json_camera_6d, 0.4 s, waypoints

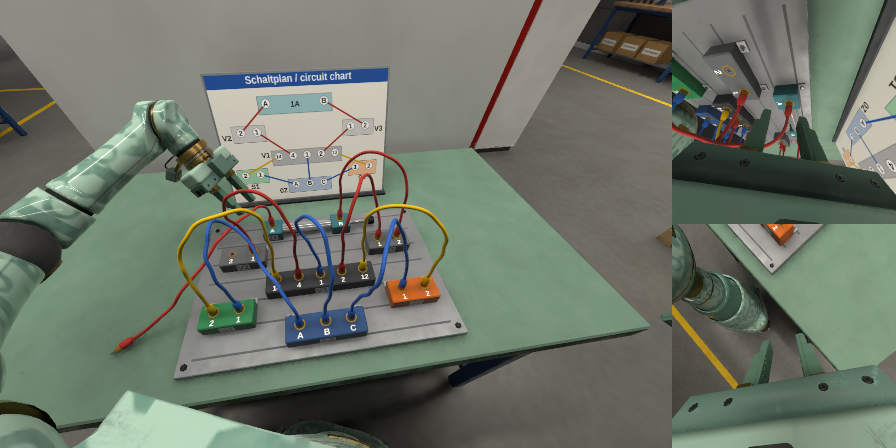R 438 140 300, -40 49 77, 36 -69 63, 34. L -213 -48 560, 53 68 51, 27 -71 65, 37. Base. Head 12 47. Camera 496, 0 -68 -74
{"right": {"position": [0.438, 0.140, 0.300], "rotation": [-0.843, -0.530, -0.093, 0.365, -0.690, 0.625], "gripper": 0.034}, "left": {"position": [-0.213, -0.048, 0.560], "rotation": [-0.803, 0.204, 0.560, 0.274, -0.708, 0.651], "gripper": 0.037}, "base": [0.000, 0.000, 0.000], "head": [0.210, 0.826]}

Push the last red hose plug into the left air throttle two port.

{"right": {"position": [0.438, 0.140, 0.299], "rotation": [-0.840, -0.535, -0.092, 0.370, -0.688, 0.624], "gripper": 0.034}, "left": {"position": [-0.241, -0.037, 0.527], "rotation": [-0.929, 0.197, 0.313, 0.074, -0.731, 0.679], "gripper": 0.037}, "base": [0.000, 0.000, 0.001], "head": [0.208, 0.826]}
